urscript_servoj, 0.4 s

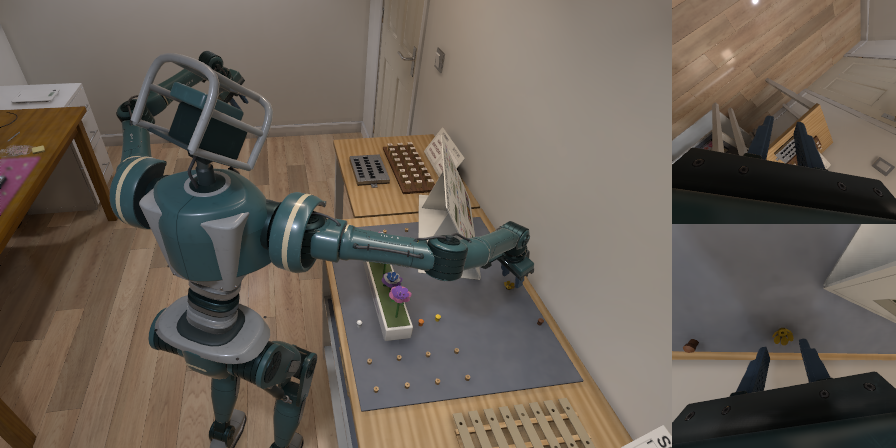R joints 83 84 -103 57 -85 54 16, 392 -738 54, 24 -22 -94, 68 73 1, 42. L joints 104 41 -86 65 -90 76 -83, 658 289 310, 48 -15 -87, 83 -25 50, 30. Torso joints 390. Base. Camera -628 -535 1000, 72 25 -64, 34 -94 2
servoj([1.4455, 1.4723, -1.7919, 0.9931, -1.4766, 0.9511, 0.2816]) # right
rq_move(157) # right
servoj([1.8105, 0.7222, -1.4991, 1.1294, -1.5685, 1.3349, -1.4460]) # left
rq_move(186) # left
set_torso([0.390])
set_base([0.000, 0.000, 0.0000])

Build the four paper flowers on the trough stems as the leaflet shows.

servoj([1.4117, 1.4475, -1.8032, 0.9639, -1.4440, 0.9245, 0.2797]) # right
servoj([1.8103, 0.7216, -1.4991, 1.1285, -1.5685, 1.3349, -1.4463]) # left
set_base([0.000, 0.000, -0.0003])
